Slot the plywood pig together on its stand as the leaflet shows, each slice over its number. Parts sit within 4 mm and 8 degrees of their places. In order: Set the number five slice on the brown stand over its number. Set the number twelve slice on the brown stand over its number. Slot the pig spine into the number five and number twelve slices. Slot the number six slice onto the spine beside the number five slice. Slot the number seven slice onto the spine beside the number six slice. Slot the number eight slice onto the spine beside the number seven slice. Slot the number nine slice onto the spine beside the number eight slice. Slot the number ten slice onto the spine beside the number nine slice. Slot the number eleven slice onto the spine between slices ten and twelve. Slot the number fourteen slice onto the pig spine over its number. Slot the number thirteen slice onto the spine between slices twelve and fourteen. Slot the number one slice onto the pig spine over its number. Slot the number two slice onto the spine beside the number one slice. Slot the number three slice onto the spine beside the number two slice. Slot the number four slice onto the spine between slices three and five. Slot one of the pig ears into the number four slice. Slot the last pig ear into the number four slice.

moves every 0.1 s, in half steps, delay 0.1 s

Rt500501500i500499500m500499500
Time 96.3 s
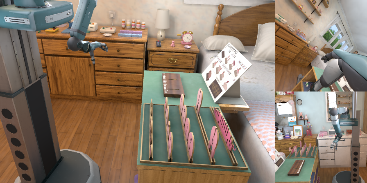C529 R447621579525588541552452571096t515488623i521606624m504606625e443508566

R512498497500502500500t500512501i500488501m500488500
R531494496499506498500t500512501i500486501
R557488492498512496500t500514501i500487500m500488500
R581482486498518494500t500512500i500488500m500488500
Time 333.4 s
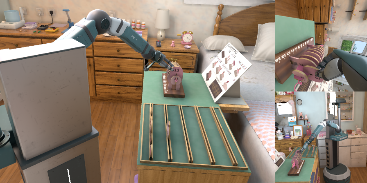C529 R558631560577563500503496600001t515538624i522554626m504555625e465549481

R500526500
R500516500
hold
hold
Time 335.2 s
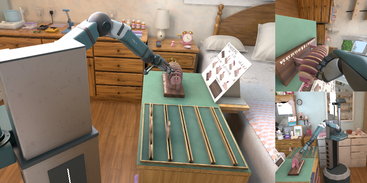C529 R557636560577564500503496600010t515534625i521558626m504560625e466550481

R466440472501500503500
R467448444500504504500t500501500m500499500
R466470418499508506500
R467488402497510508500i500499499
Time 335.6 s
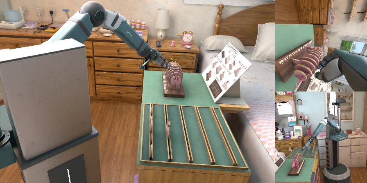C529 R550625555577564500503496600009t515534625i521559626m504559625e460539476

R467496395496510507500
R468496393496512507500
R468494393497512508500
R469494391497514508500
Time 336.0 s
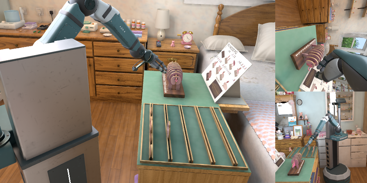C529 R543623534574567494510498599008t515535625i521558625m504559625e453527466

R469494391496514507500
R472494400496512507500
R476496414496512507500
R484498438499510506500
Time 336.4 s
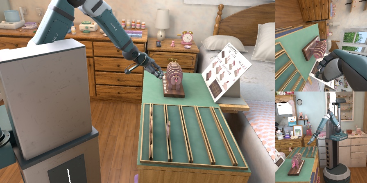C529 R535622513570571486519500598008t515535625i521558625m504559625e447519456

R494500468
R502500489499502502500
hold
hold
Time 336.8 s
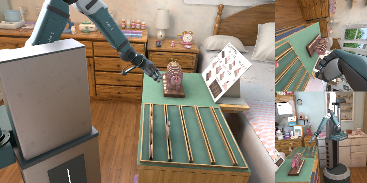C529 R533622505567572483523501597008t515535625i521558625m504559625e444516452

B501500498
B506500493
B513500486
B520500478
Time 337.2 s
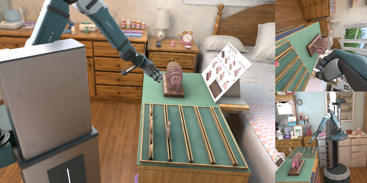C529 R533622504567572482524501597008t515535625i521558625m504559625e444516452

B526499470
R501500498 B533499462
B539499457
B545498451
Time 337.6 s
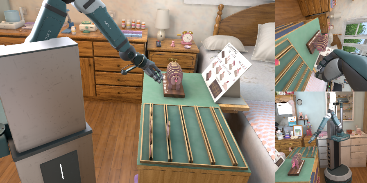C529 R534622502565572477533501595008t515535625i521558625m504559625e440516458

B550497442
B555497437
R500500500 B559496433
B564496427
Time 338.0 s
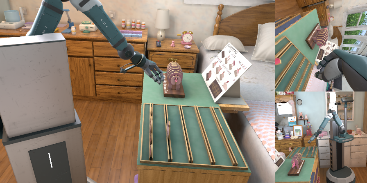C529 R534622500560572466547501588008t515535625i521558625m504559625e435516472

R500500500 B567495424
B571495420
B572494417
R502500498 B574494415
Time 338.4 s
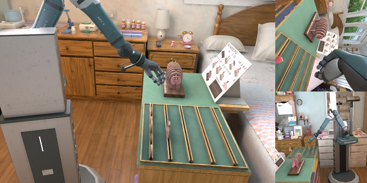C529 R534622496551572454566501575008t515535625i521558625m504559625e431516490

B575494415
R500500500500500500500 B576494415
R500500500 B576494414
B574494415
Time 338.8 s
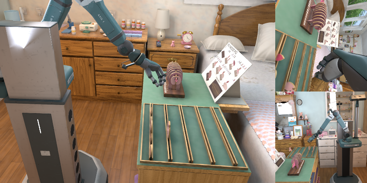C529 R533622492538572442583501556008t515535625i521558625m504559625e431516512

B572494417
B571494419
B568494423
B565495428
